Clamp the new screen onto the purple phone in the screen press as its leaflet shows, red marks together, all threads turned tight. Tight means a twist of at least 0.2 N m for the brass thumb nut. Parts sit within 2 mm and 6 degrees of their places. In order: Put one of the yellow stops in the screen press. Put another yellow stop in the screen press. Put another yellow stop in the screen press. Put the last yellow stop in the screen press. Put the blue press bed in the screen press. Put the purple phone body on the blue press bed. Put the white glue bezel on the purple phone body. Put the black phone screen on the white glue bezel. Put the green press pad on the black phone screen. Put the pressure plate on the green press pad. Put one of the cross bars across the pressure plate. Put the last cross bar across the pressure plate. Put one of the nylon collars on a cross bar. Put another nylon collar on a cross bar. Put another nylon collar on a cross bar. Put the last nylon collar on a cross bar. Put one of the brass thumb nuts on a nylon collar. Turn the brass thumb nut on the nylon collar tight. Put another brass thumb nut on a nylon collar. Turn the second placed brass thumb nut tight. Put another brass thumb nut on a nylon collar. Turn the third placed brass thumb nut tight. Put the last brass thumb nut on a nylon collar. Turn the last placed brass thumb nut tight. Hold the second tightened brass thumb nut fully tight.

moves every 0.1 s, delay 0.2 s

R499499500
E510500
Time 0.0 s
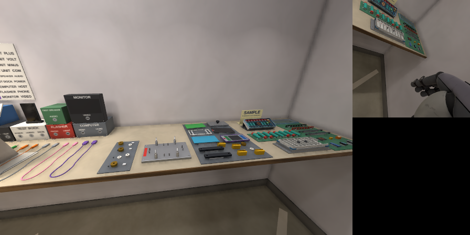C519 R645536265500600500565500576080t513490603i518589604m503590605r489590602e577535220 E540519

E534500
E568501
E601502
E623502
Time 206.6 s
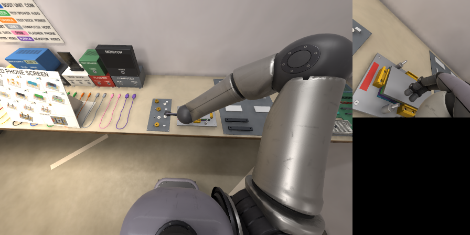C558 R519629329500600501543500590035t512515605i519564606m506563605r492534555e551527288 E502558

R570501491500486500500
R570501491500486500500e557503455
R570501491500486499500e551505453
R570502491500486499500
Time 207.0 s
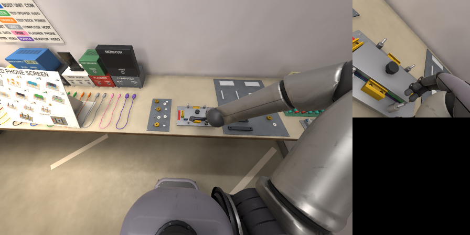C558 R541630327499600500529500596035t512515605i519564606m506563605r492534555e571525277 E502558

R569503491500487499500
R568506491500489500500
R565509491500491500500
R557511493
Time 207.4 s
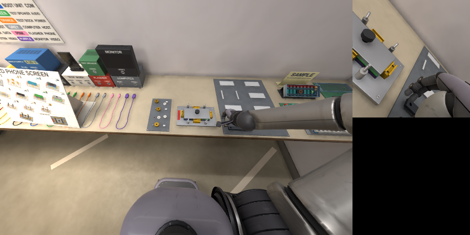C558 R564630324500600500514500599035t512515605i519564606m506563605r492534555e585527262 E502558

R547512494500497499500
R530509496
R516505498
hold
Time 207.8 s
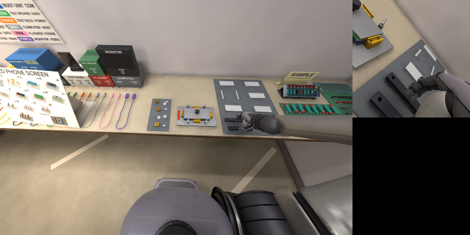C558 R583634322499600501506499600035t512515605i519564606m506563605r492534555e593531253 E502558

hold
hold
hold
hold
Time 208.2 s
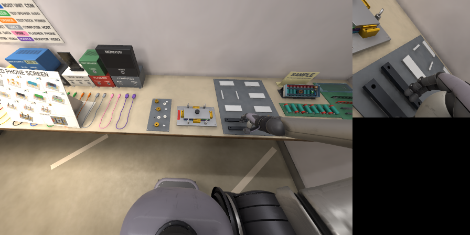C558 R587635321500600500505500600035t512515605i519564606m506563605r492534555e594533252 E502558

hold
R498499500
hold
R498499501
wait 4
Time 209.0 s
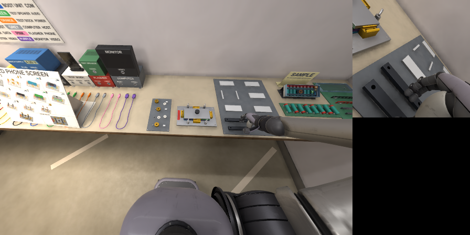C558 R587635321500600500505500600035t512515605i520564606m506563605r492534555e594532252 E502558

R499503499
R499508499
R500514500
R500517500t500505500i500495500m500495500
R500517500i500494500
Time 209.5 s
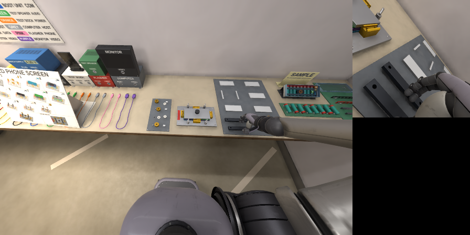C558 R587636321500600500505500600035t512515605i519564606m506563605r492534555e594533253 E502558

R499515500t500505500i500494500m500494500
R499510500500499500500t500505500i500494500m500494500
Rt500505500i500494500m500494500
R499501500t500505500i500494500m500494500
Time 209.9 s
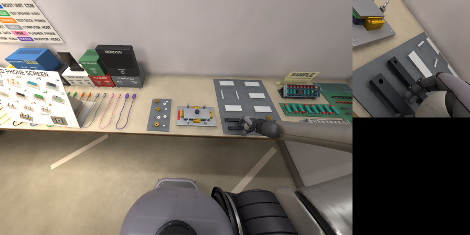C558 R587642321500600500505500600024t512520605i519558606m506557605r492534555e597538253 E502558

Rt500505500i500494500m500494500
Rt500506499i500497499m499497499
Rt501516495i499493497m499494497r500500498
Rt503525490i498489495m499490494
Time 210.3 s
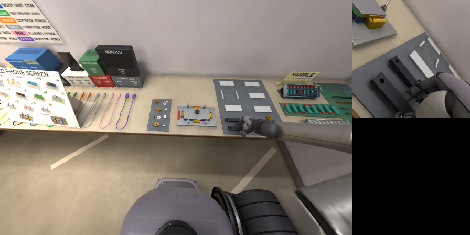C558 R587642321500600500505500600017t512523605i520552606m506552606r492534555e598540254 E502558

Rt503526489i498488495m499488494r500500497
R499492500t503526489i498486495m499487494
R499478500r500500498
R493468502500505500500m500487494r500500498
R484465505500514500500r500500498e475465507
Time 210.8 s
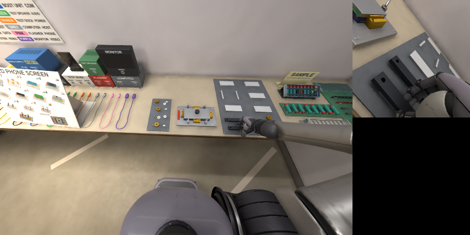C558 R587642321500600500505500600014t513525604i519552605m504552605r492534552e597539254 E502558

R474471508500523500500e471469517
R466481510499530500500r500500498e469477527
R462489511499534500500e467484536
R459494511499536500500e465490541
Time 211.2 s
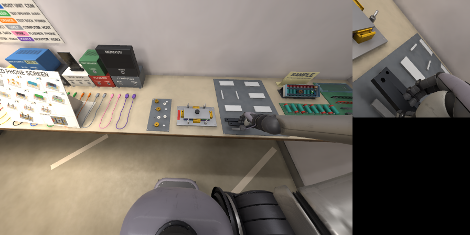C558 R584633323500600501516500599014t513525604i520552605m505552605r492534550e591530255 E502558

R459496512500537499500r500501498
R458496512500537499500
R458497512500537500500
R458496511500536500500
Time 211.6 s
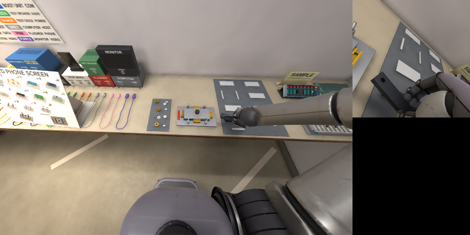C558 R572630327500600500552500585014t513525604i520552605m505552605r492534548e580525267 E502558

R457497511500536500500t502525490r499501499
R456496512500535500500
R452497513500534500500
R448497514500531500500
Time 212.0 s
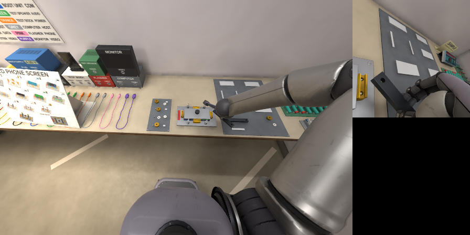C558 R559629331500600500582500558014t513525604i520552605m505552605r492535547e566525280 E502558

R443498515500528501500
R440498517500524501500
R437499518500521501500
R436499518499519500500
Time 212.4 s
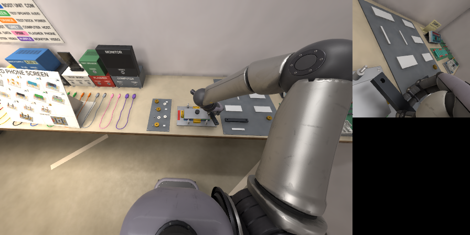C558 R544628336501600500597499526014t512525604i520552605m505552605r491536546e553529289 E502558

R441501516500516500500
R450504513500513500500
R465505508500509501500
R480504504
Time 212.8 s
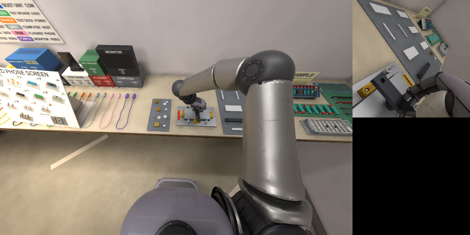C558 R525628342501600500600499503014t512525604i520552605m505552605r491536546e539538296 E502558

hold
hold
hold
hold
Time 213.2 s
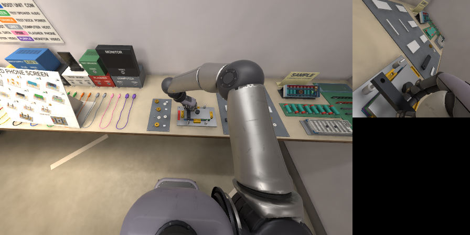C558 R516630344500600499600500495014t512525604i520552605m505552605r491536546e533543298 E502558

hold
hold
R501499499
hold
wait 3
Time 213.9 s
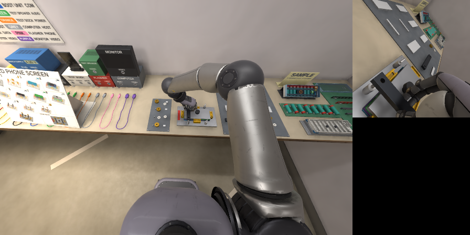C558 R516630344500600500600500496014t512525604i520552605m505552605r491536546e533543298 E502558

R500499500501500499500
R501500500502500498500
hold
R500501499
R500501499
hold
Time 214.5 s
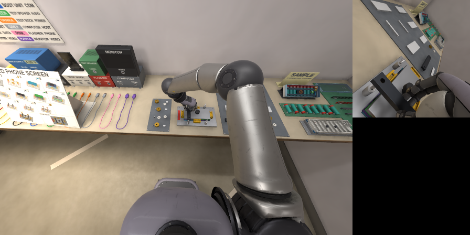C558 R517630344501600501600499496014t512525604i520552605m505552605r491536546e533543298 E502558

R500502499
R500503499
R499505499
R499505500
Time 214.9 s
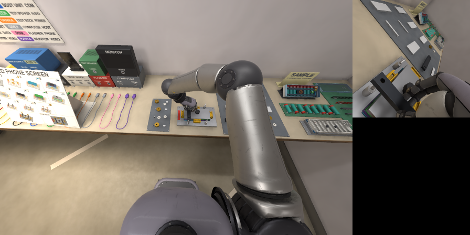C558 R517630344501600501600499496014t512525604i520552605m505552605r491536546e532543298 E502558

R499504500
hold
hold
hold
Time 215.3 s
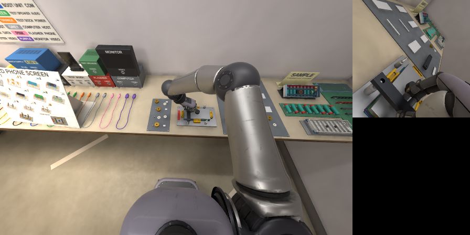C558 R517632344501600501600499496014t512525604i520552605m505552605r491536546e532545299 E502558

hold
R498501499500500495500
R496503498500500491500
R496506498500500490500
R496507499
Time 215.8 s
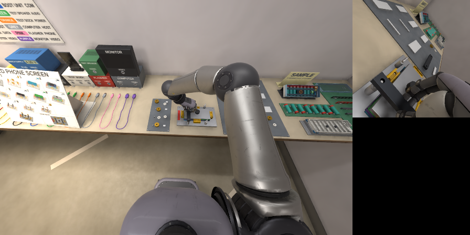C558 R517633345502600501600498496014t512525604i520552605m505552605r491536546e531545299 E502558

R498508499
R499507499500500500500
R500505499500500505500
R502503499500500510500
